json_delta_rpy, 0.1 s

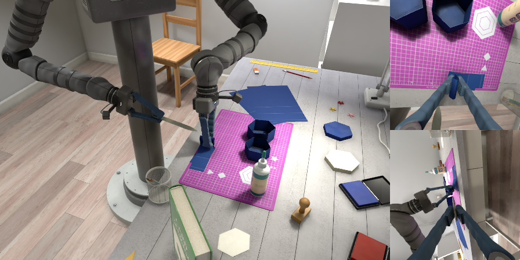R 354 -46 68, 74 62 -26, -20 -17 -96, 4. L 521 56 33, 23 -9 -97, 63 -74 22, 3. Camera 1169 -333 667, -70 37 -61, 47 88 -1

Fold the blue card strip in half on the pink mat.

{"right": {"grip": 0.00}, "left": {"position": {"x": 0.0, "y": 0.0, "z": -2.4}, "rotation": {"roll": 1.8, "pitch": 1.2, "yaw": 0.0}, "grip": 0.05}}
